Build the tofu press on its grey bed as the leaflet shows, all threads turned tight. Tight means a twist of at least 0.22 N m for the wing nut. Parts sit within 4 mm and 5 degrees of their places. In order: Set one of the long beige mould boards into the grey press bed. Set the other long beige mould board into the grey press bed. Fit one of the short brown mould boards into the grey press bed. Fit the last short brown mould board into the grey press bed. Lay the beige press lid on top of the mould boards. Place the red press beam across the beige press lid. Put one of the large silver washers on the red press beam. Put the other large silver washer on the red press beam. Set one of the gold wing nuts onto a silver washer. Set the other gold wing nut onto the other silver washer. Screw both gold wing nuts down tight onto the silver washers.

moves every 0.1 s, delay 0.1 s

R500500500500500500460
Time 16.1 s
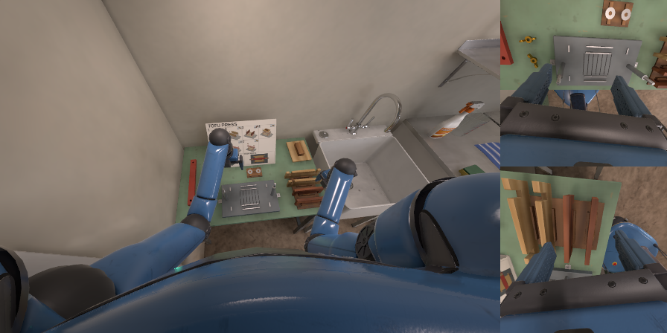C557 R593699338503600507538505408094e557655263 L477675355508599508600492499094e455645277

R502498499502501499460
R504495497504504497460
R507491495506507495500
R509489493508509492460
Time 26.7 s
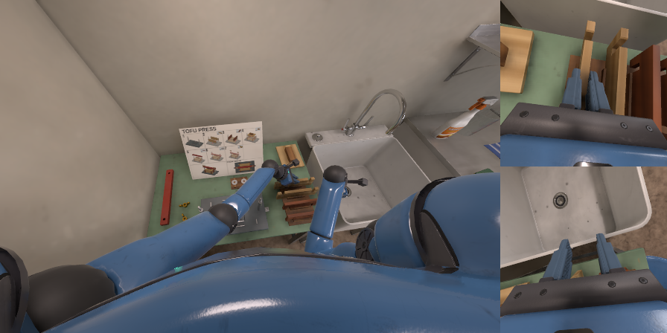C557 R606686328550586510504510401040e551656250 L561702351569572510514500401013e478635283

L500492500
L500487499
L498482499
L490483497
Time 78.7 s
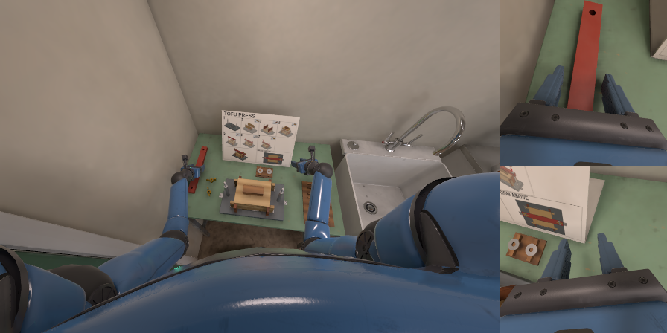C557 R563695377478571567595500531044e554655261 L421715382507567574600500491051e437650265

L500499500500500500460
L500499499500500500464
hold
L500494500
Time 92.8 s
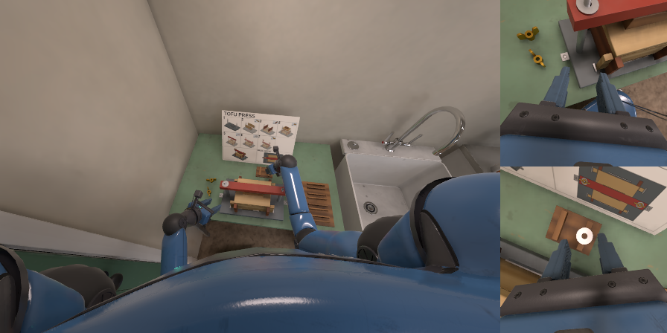C557 R528706370481590540590500543044e549654268 L458691311537572558584500446044e453647197

L496511490
L498505495501500500500
hold
hold
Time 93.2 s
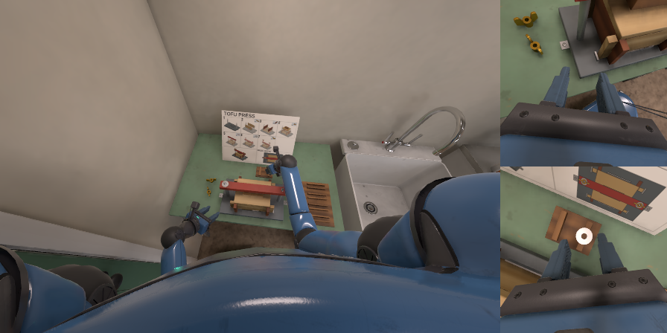C557 R528706370481590540590500543044e549654268 L457695307537570561585501447044e456645195

hold
R499504503
R497510506
R496515508
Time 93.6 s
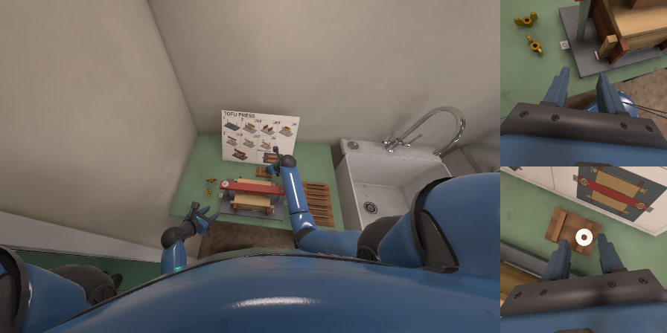C557 R528708372481590540590500543044e549654269 L457695307537570561585501447044e456645195

R496518508
R496516507
R497512506
R499507503
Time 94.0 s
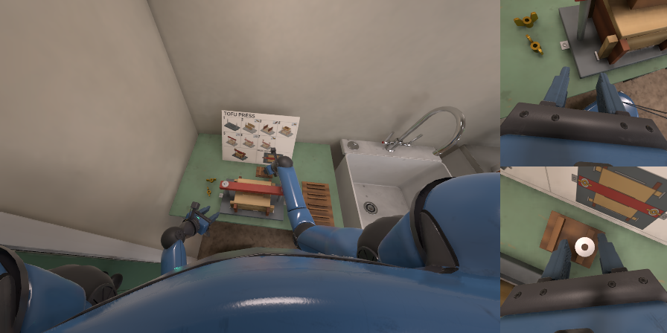C557 R526715375481590539590500543044e548653273 L457695307537570561585501447044e456645195

hold
hold
R500499500500500501460
R500499500500500501460
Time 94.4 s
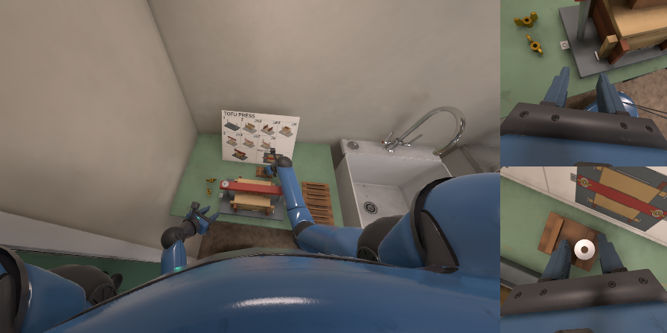C557 R526715375481590539590500543044e548653273 L457695307537570561585501447044e456645195

R500500500500500500460
hold
R500499500500500500464
R500499500
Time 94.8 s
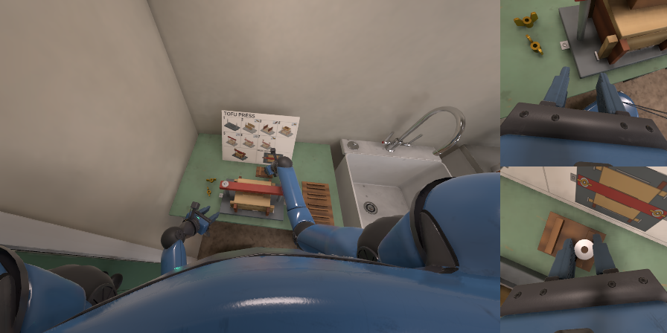C557 R526715375481590539590500544030e548653273 L457695307537570561585501447044e456645195

R500499500
R500495500
R500488498
R502480491
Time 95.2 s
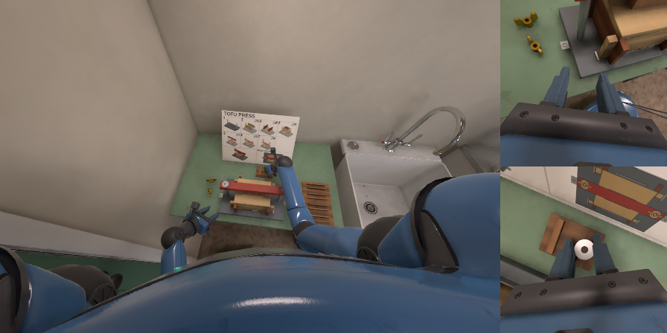C557 R526713375481590539590500543030e549653272 L457695307537570561585501447044e456645195

R505472484
R507464477500499500500
R508458473
R508456470500499500500
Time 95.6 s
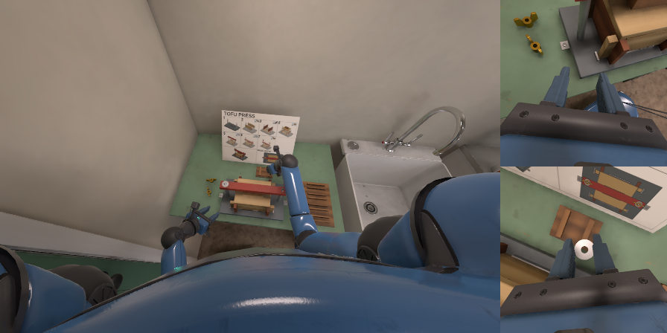C557 R529697366480590540590500544030e550655263 L457695307537570561585501447044e456645195

R508457468499499500500
R507460466499499500500
R507463463
R508468459500499500500
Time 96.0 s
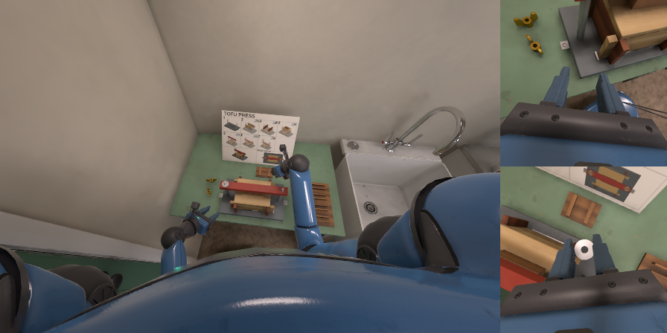C557 R532679350480590539589500545030e551656253 L457695307537570561585501447044e456645195

R508473456
R507483458
R506493465
R504502477
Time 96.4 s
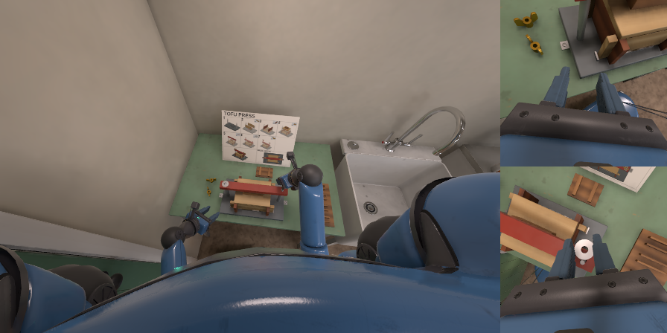C557 R536671333480590540589500546030e552655239 L457695307537570561585501447044e456645195

R502507489
hold
R500502500
hold
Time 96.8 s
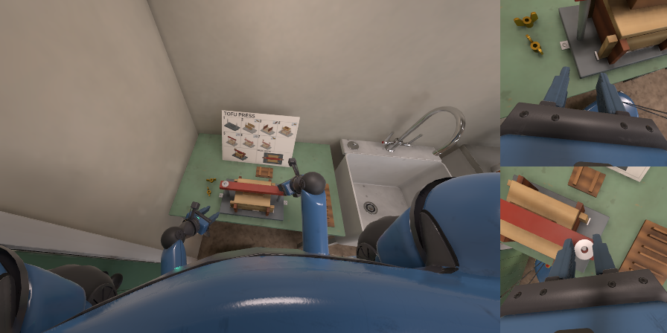C557 R536673330480590539589500546030e552654234 L457695307537570561585501447044e456645195

hold
R498501499499500500500
R497503499
R499504499
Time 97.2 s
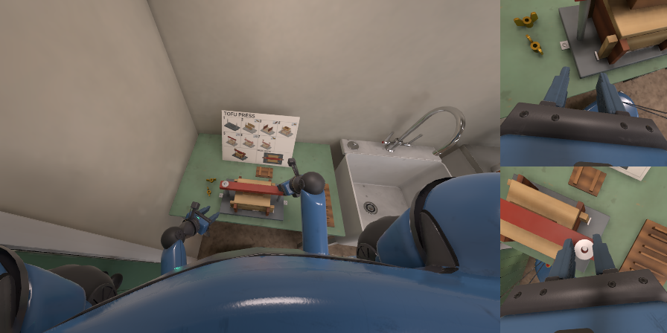C557 R536674330480590538589501546030e553654235 L457695307537570561585501447044e456645195

R500504500
R500504500
R500505500500500499500
R500507500
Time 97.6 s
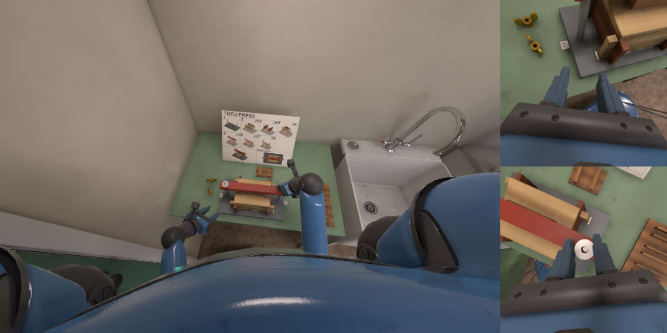C557 R536676330480590538589500546030e553654234 L457695307537570561585501447044e456645195

R500508500
R500508500
R500507500
hold
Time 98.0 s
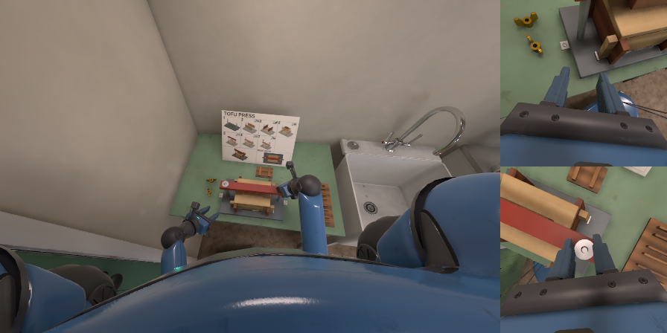C557 R536680330480590538589500546030e553654232 L457695307537570561585501447044e456645195

hold
hold
R500500500500500500514
hold
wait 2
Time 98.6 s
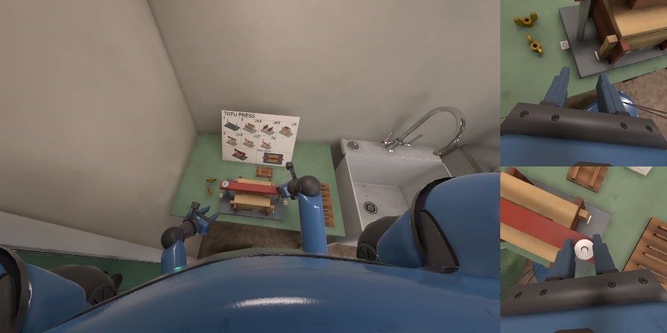C557 R536680330480590538589500546041e553654232 L457695307537570561585501447044e456645195

hold
hold
R500498499
R501495498
R502491496
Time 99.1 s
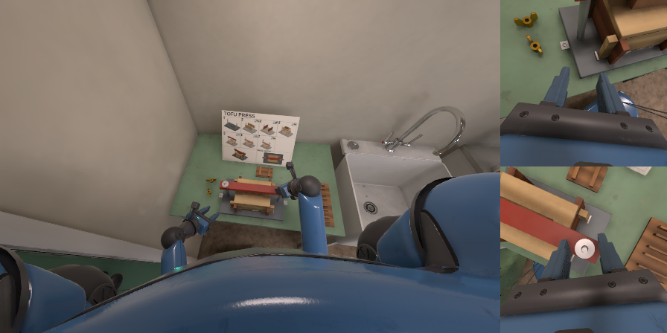C557 R536679329480590538589500546044e553654232 L457695307537570561585501447044e456645195

R503486494
R500485498500499500500
R495488506500498500500
R486494516500494500500
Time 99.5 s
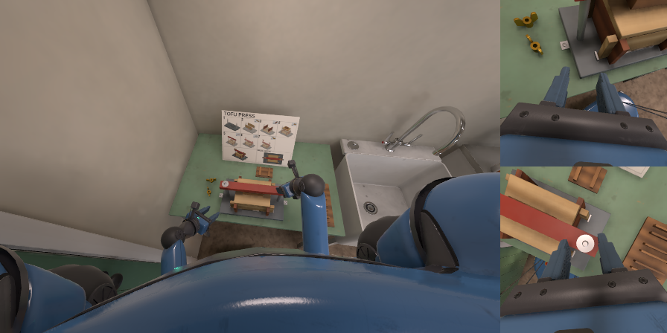C557 R535673329480590538588500547044e553654235 L457695307537570561585501447044e456645195

R475499527501488501500
R467502533502484502500
R464504534502482502500
R462506532502481502500
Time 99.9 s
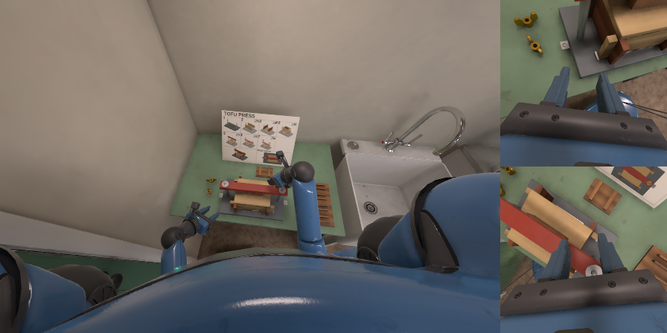C557 R522674342470589534576500565044e552656250 L457695307537570561585501447044e456645195

R459507531502482502500
R456509530503482503500
R455511527503482504500
R454513525502483504500
